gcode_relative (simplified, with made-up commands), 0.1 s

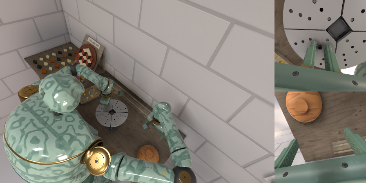R 409 -320 192, 0 0 -100, 13 99 0, 99. L 396 35 129, 0 1 -100, -90 -44 -1, 19. Base. Camera -29 -420 992, 58 33 -75, 59 -80 10

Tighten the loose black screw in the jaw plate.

T2 G91 G1 X-0.6 Y0.0 Z0.0 A0.0 B-0.1 C12.2 S18.8
